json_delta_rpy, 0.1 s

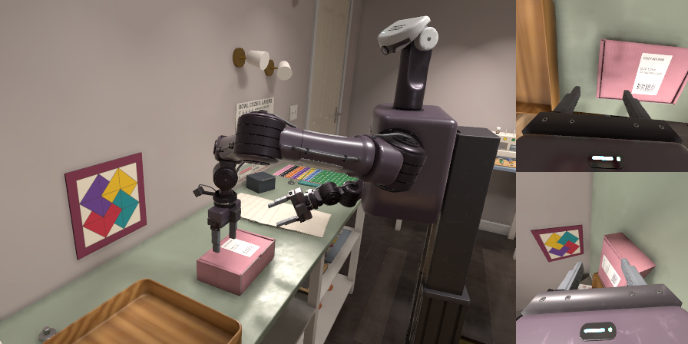R 443 -115 972, 85 30 -43, -40 -14 -90, 70. L 521 151 986, 0 0 -100, -12 -99 0, 80. Base. Camera 137 983 1517, 31 -90 -32, -94 -34 4

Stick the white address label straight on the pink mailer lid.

{"done": true}
